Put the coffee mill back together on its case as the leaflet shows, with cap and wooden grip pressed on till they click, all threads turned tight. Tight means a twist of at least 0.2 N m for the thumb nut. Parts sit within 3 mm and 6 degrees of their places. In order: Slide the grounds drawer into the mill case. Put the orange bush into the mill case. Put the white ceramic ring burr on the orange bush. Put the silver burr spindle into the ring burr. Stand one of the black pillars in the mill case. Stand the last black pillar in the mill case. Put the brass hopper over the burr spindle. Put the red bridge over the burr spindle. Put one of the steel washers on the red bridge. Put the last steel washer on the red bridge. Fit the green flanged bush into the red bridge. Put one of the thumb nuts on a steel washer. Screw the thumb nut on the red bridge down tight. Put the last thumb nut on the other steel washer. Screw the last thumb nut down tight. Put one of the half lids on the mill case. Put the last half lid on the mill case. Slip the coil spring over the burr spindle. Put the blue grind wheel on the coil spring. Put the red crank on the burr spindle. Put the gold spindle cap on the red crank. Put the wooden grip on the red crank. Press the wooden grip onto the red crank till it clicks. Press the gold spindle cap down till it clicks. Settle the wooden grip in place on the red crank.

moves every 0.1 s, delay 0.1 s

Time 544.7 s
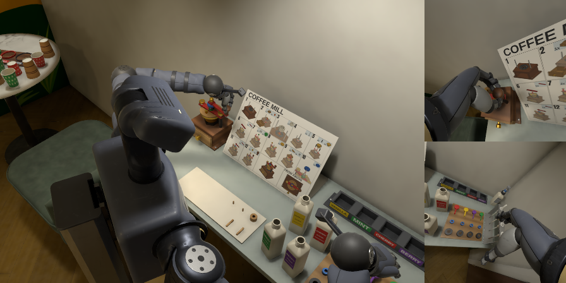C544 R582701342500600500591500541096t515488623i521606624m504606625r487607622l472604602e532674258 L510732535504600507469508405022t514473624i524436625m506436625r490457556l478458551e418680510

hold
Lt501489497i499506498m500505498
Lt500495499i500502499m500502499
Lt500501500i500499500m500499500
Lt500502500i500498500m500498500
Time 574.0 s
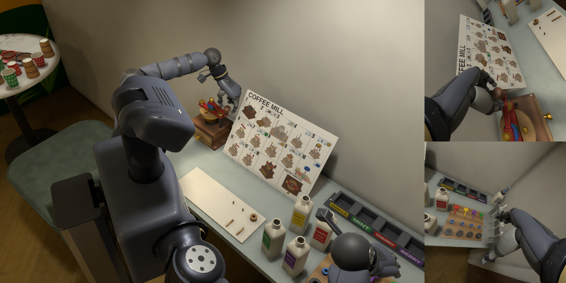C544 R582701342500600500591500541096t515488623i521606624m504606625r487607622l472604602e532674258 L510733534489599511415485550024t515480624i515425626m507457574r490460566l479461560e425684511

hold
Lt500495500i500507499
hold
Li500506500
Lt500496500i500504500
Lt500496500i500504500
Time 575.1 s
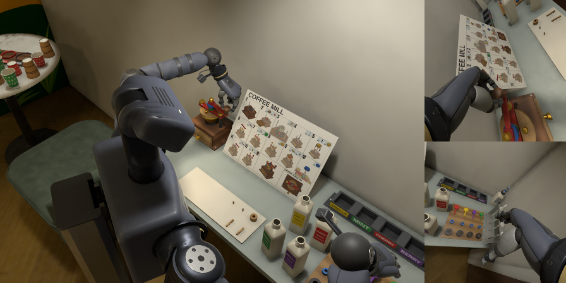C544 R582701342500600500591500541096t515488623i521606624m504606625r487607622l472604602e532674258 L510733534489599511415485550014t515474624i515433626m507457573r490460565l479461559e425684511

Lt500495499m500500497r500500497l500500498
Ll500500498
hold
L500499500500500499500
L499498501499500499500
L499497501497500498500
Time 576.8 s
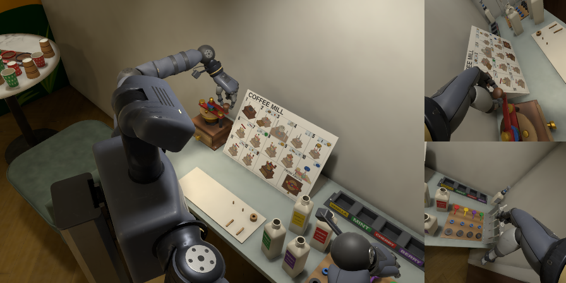C544 R582701342500600500591500541096t515488623i521606624m504606625r487607622l472604602e532674258 L509730535500600500414500551014t515474624i515434626m507457569r490460561l479460556e423683510

Lt500501500i500499500m500500501r500501500
Lt500502500i500498500m500500501r500501500
Lt500503500i500497500
Lt500505500i500495500
Lt500505500i500494500m500500502r500500502l500500502
Lm499500503r500499503
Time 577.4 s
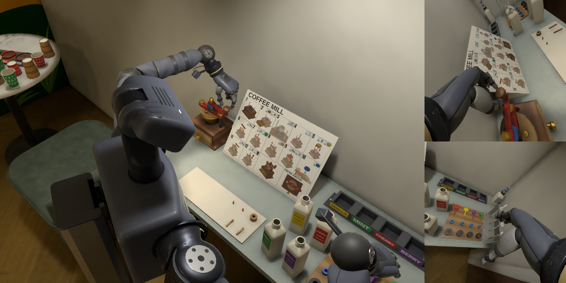C544 R582701342500600500591500541096t515488623i521606624m504606625r487607622l472604602e532674258 L509730535500600500414500551019t515477624i515430626m507457569r491460561l479460555e423683510

Lm499500504r499499503l501501502
Lr500500502l500500502
Lm500500502r500500502l500500502
hold
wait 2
L500501499501500501500r500500501
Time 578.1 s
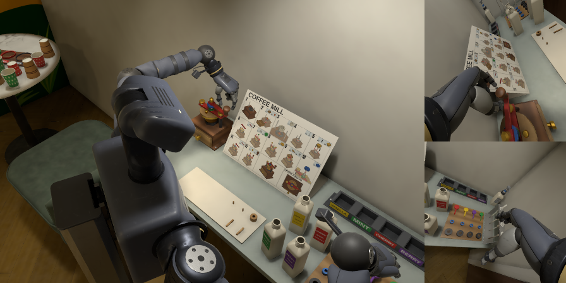C544 R582701342500600500591500541096t515488623i521606624m504606625r487607622l472604602e532674258 L509730535500600500414500551025t515481624i515426626m506457574r490459565l478461559e423683510

L500503499503501503500
L501505498505501505500
L502506497507502506500
L501505497506502505500
L500503498504501504500
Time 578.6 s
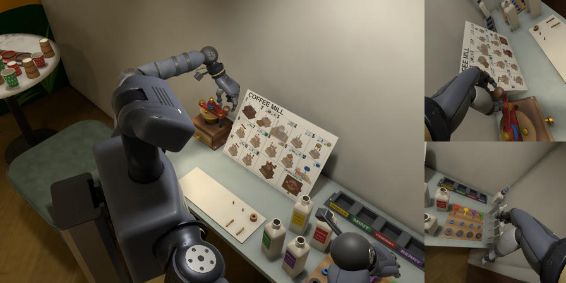C544 R582701342500600500591500541096t515488623i521606624m504606625r487607622l472604602e532674258 L509732534493600507415491552025t515481624i515426626m506457574r490459566l478461559e424684511

L500502498
L500501499501500501500
L500500500
hold
hold
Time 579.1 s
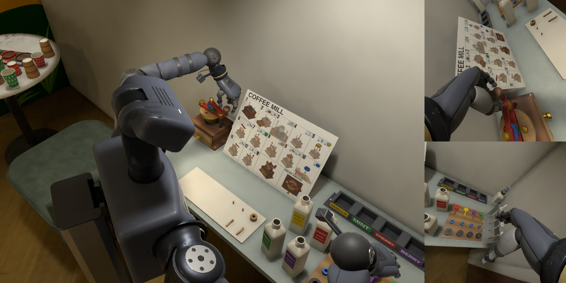C544 R582701342500600500591500541096t515488623i521606624m504606625r487607622l472604602e532674258 L509732534490599511416485553025t515481624i515426626m506457574r490459566l478461559e425684511

Lt501496500i500505500
Lt501495500i500506500
Li500506500
Lt500496500i500507500
Lt500496500i500507500
Lt500496500i500502499
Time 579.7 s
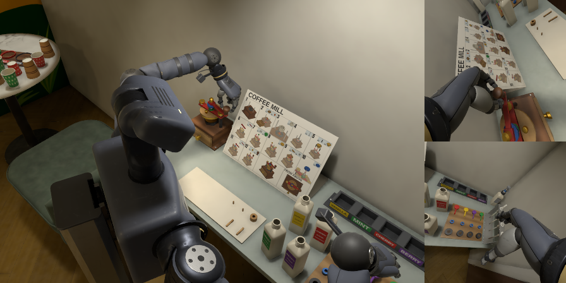C544 R582701342500600500591500541096t515488623i521606624m504606625r487607622l472604602e532674258 L509732534490599511416485553017t515476624i515432626m506457574r490459566l478461559e425684511

Lt500499500i500504499
Lt500496499i501507498m500500498r500500498l501500499
Lm500500497r500500497l501500497
Lm500500497
Lm500500497r500500497
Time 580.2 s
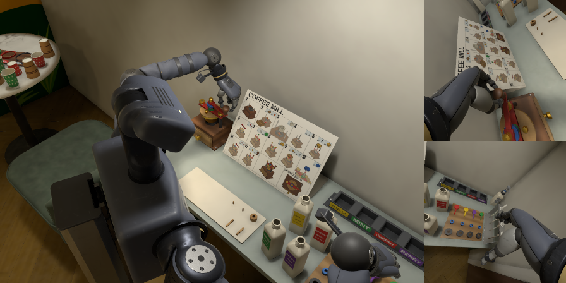C544 R582701342500600500591500541096t515488623i521606624m504606625r487607622l472604602e532674258 L509732534490599511416485553015t515475624i516435626m506457572r490460564l479461558e425684511

Li500505499m500500497l500499498
Lr499499498
hold
L501500501500499500500
L501501502500497500500
L501501502500497500500
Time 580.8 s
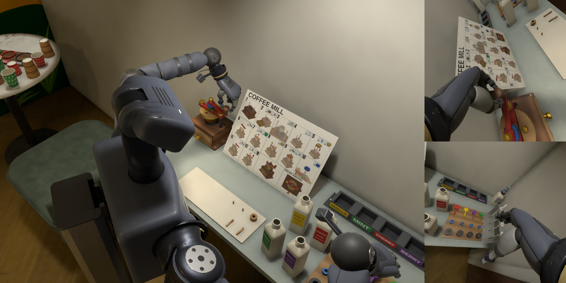C544 R582701342500600500591500541096t515488623i521606624m504606625r487607622l472604602e532674258 L509732534489599511416485552015t515475624i515435626m506456569r490459561l479460555e425684511

L501500501499498499500
L500498501498499498500
L498496502496499496500
L498494502495500495500
L498494502494500494500
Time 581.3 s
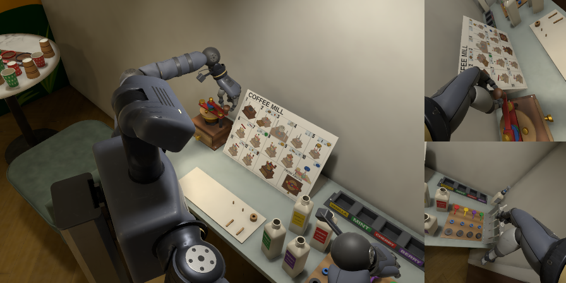C544 R582701342500600500591500541096t515488623i521606624m504606625r487607622l472604602e532674258 L510732535492599508414489549015t515475624i515435626m506457569r490459561l479460555e424684511

L498494502495500495500
L499496501496500497500
L500498500498500498500
hold
hold
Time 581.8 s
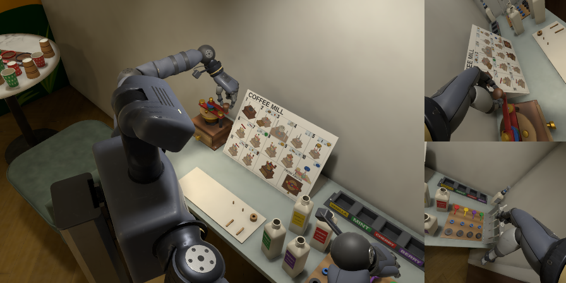C544 R582701342500600500591500541096t515488623i521606624m504606625r487607622l472604602e532674258 L509730535500600500413500550015t515475624i515435626m506457569r490459561l479460555e423683510

hold
Lt500498500i500503500
Lt501500500i500501500
Lt500502500i500499500
Lt500503500i500497500
Lt500504500i500495500
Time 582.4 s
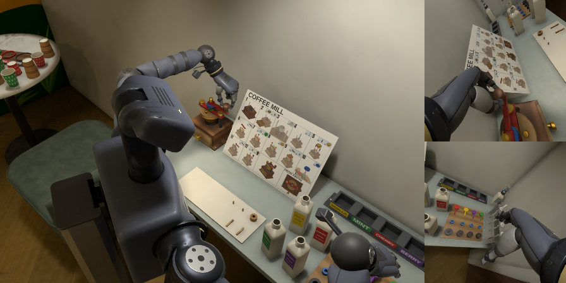C544 R582701342500600500591500541096t515488623i521606624m504606625r487607622l472604602e532674258 L509730535500600500413500550016t515477625i515435626m506457569r490459561l479460555e423683510

Lt500506500i500491500m500500502r500500501l500500501
Lt500502500r500500502l500500502
Lm500501503
Lm500500504r500500502l500500502
Lr500500502
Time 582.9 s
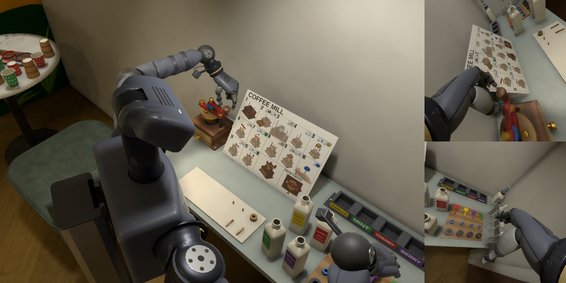C544 R582701342500600500591500541096t515488623i521606624m504606625r487607622l472604602e532674258 L509730535500600500413500550025t515481625i515425626m506457571r490459563l478460557e423683510

Li500501500
Lr500500502l500501501
Lr500501501
Lr500501501
Ll501500501
Ll501500501
hold
L500500500501501501500
L500502499502501502500
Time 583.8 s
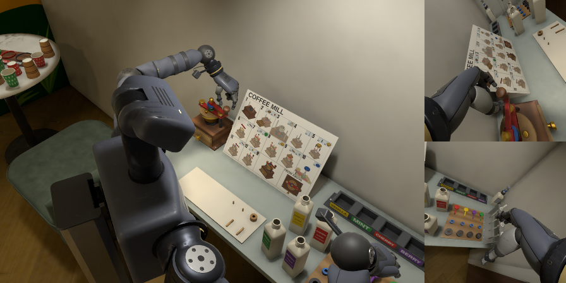C544 R582701342500600500591500541096t515488623i521606624m504606625r487607622l472604602e532674258 L509730535500600500413500550025t515481625i515426626m506457574r490460566l479461560e423683510

L500504498504501504500
L500506496506502506500
L501506496507503506500
L501505497505502505500
L500503498503501503500
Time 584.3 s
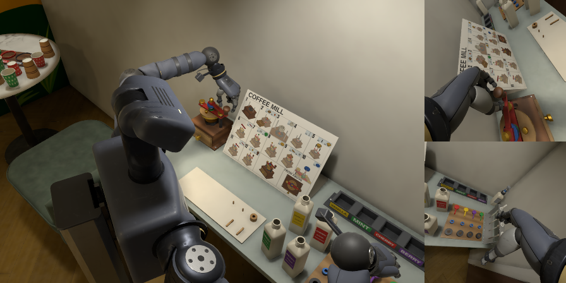C544 R582701342500600500591500541096t515488623i521606624m504606625r487607622l472604602e532674258 L509732534491599509416488552025t515481625i515426626m506457574r490460566l479461560e424684511

hold
hold
hold
Lt500495500i500507500
hold
Lt500495500i500507500
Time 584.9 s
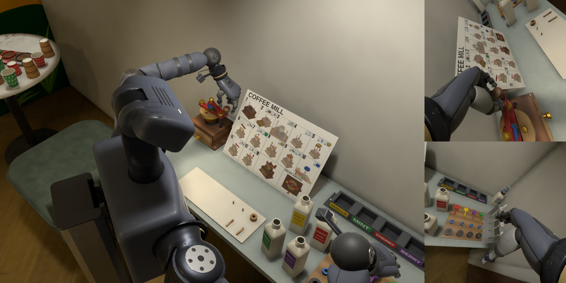C544 R582701342500600500591500541096t515488623i521606624m504606625r487607622l472604602e532674258 L509733534490599511416485553023t515480625i515427626m506457574r490460566l479461560e425684511

Lt500495500i500508500
Lt500495500i500503499
Lt500499500i500504499
Lt500496499i501507498m500500499r500500499l500500499
Lm500500497r500500497l500500497
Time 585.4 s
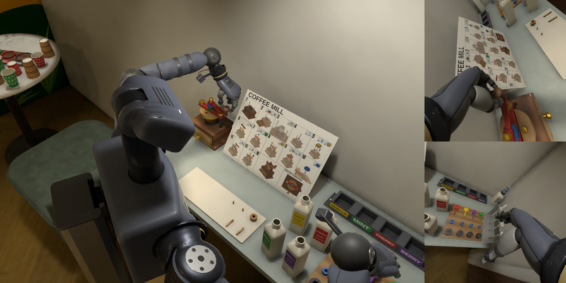C544 R582701342500600500591500541096t515488623i521606624m504606625r487607622l472604602e532674258 L509733534490599511416485552015t515475625i515433626m506457574r490460566l479461560e425684511

Lt500495499i501507499
Lm500500497r500500497
Lm500500497r500499498l501499498
hold
hold
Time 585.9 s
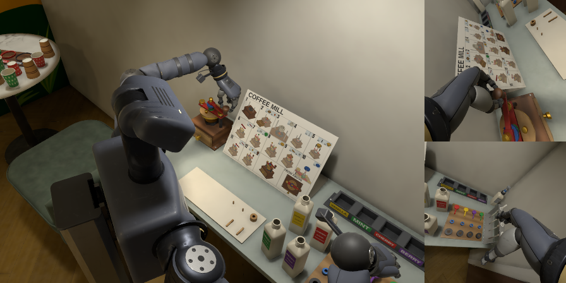C544 R582701342500600500591500541096t515488623i521606624m504606625r487607622l472604602e532674258 L509733534490599511416485552015t515475625i515435626m507456570r490460562l478460556e425684511

L501500501500499500500
L502500502500498500500
L502500502500497500500
hold
L500498501498499498500
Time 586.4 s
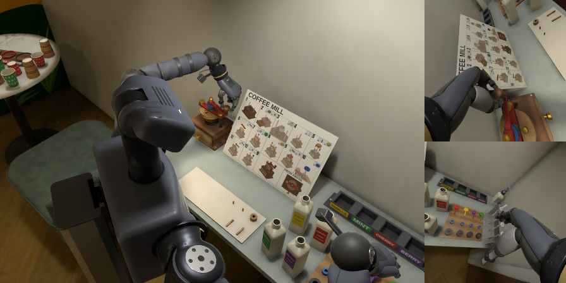C544 R582701342500600500591500541096t515488623i521606624m504606625r487607622l472604602e532674258 L510733534489599511415485550015t515475625i515435626m507456569r490459562l479460555e425685511

L499496502496499496500
L497495502495500495500
L497494502494500494500
L498495502495500495500
L499496501496500496500
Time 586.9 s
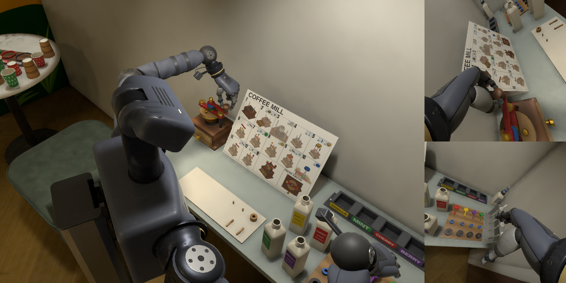C544 R582701342500600500591500541096t515488623i521606624m504606625r487607622l472604602e532674258 L509730535497600503413496550015t515475625i515435626m507456569r490459562l479460555e423684511

L500497500
hold
hold
L500500500
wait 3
Lt500497499i500503499r500500499
Lt499500500i500501500r500500501
Lt500501500i500498500r500500501
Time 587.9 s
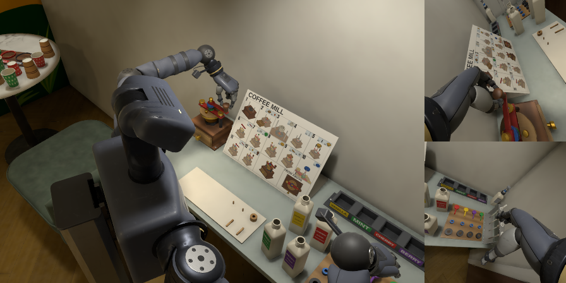C544 R582701342500600500591500541096t515488623i521606624m504606625r487607622l472604602e532674258 L509730535500600500413500550015t515476625i515435626m507456569r490459562l479460555e423684510

Lt500503500i500497500r500500501
Lt500504500i500496500r500500499
Lt500507500i500491500m500500501r500500501l500500501
Lt500504500m500500502r500500502l500501502
Lt501501500i500495499m500501503l500501503
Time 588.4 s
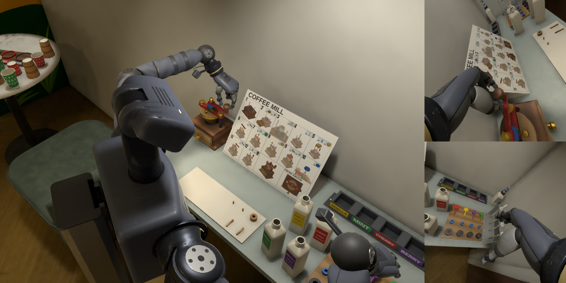C544 R582701342500600500591500541096t515488623i521606624m504606625r487607622l472604602e532674258 L509729535500600500413500550022t515480625i515430626m507456569r490460562l479460555e423684510

Li500499499m500500504r500500502
Lt500499500r500500502l500500502
hold
Lm500500501l500500501
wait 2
L500499500
L500496500
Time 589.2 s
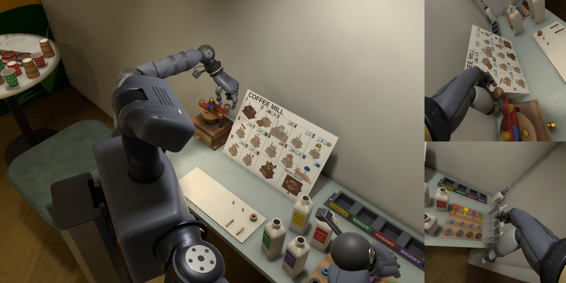C544 R582701342500600500591500541096t515488623i521606624m504606625r487607622l472604602e532674258 L509730535500600500413500550025t515481625i515425625m507457574r490460566l478461559e423684510

L500491500
L500486500
L500482499
L500482499
L499486500
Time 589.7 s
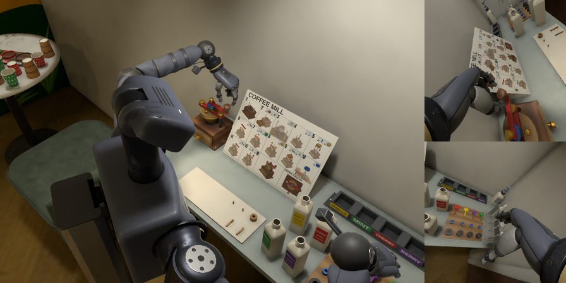C544 R582701342500600500591500541096t515488623i521606624m504606625r487607622l472604602e532674258 L509724535500600500413500550025t515481625i515425625m507457574r490460566l478461559e423683511

L500491500
L500495500
hold
hold
hold
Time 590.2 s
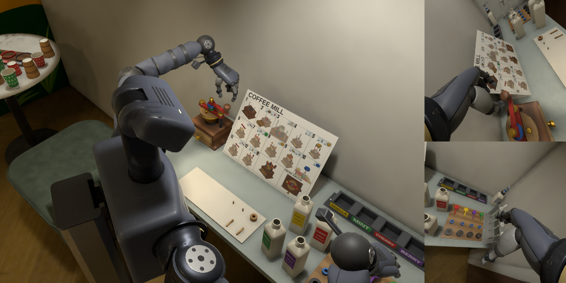C544 R582701342500600500591500541096t515488623i521606624m504606625r487607622l472604602e532674258 L509719535500600500413500550025t515481625i515425625m507457574r490460566l478461559e423682511

hold
L500496500t500508500i500492500
L500492498500499500500t500516500i500483500
L500488495500496500500t500524500i500477500
L501486490500494500500t500524498i500480499
L502485484500490500500i500486498
L502485478500486500500
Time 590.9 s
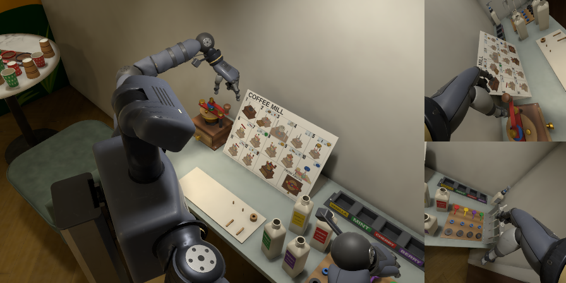C544 R582701342500600500591500541096t515488623i521606624m504606625r487607622l472604602e532674258 L510715533500600500411500546061t515505625i515402625m507457574r490460566l478461559e422680511

L502486472500482500500
L503488468500480499500
L503490466500479499500i500499500
L504491466499479500500
L504491466499479500500
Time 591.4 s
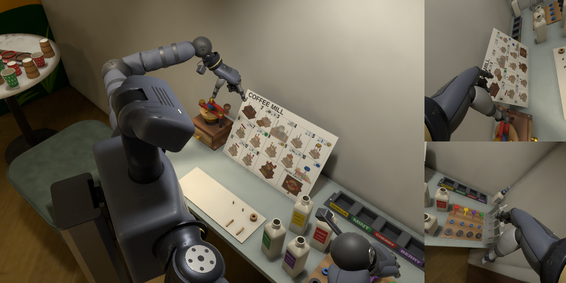C544 R582701342500600500591500541096t515488623i521606624m504606625r487607622l472604602e532674259 L511708518500600501401500515072t515512623i515395624m507457574r490460566l478461559e411672508

L504491468499479500500
L503492470499481500500
L503493472499483500500
L503493476500484500500
L503493480500486500500
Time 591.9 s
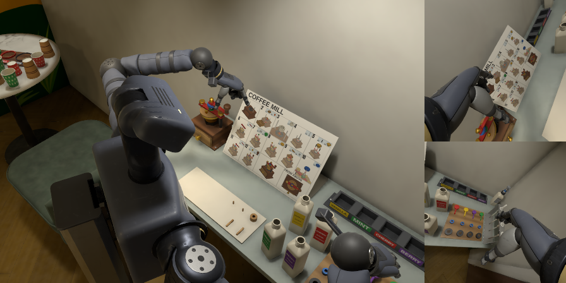C544 R582701342500600500591500541096t515488623i521606624m504606625r487607622l472604602e532674259 L513704501500600500402500479071t515512623i515395624m507457574r490460566l478461559e411672508

L502494484500489500500
L502495487500492500500
L501496490500494500500
L500497494500496500500
L500498497500498500500
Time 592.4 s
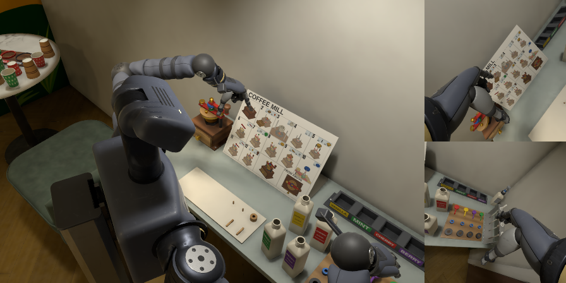C544 R582701342500600500591500541096t515488623i521606624m504606625r487607622l472604602e532674258 L514701493500600500408500461071t515512623i515395624m507457574r490460566l478461559e419677510

hold
hold
hold
hold
hold
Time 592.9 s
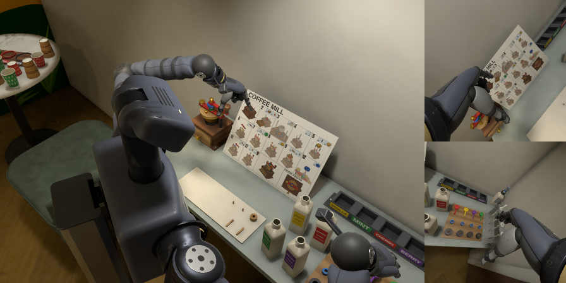C544 R582701342500600500591500541096t515488623i521606624m504606625r487607622l472604602e532674258 L514700492500600500409500459071t515512623i515395624m507457574r490460566l478461559e420678510

hold
hold
hold
hold
hold
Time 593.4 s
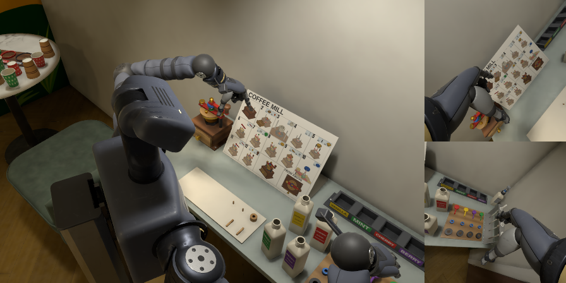C544 R582701342500600500591500541096t515488623i521606624m504606625r487607622l472604602e532674258 L514700492500600500409500459071t515512623i515395624m507457574r490460566l478461559e420678510

done
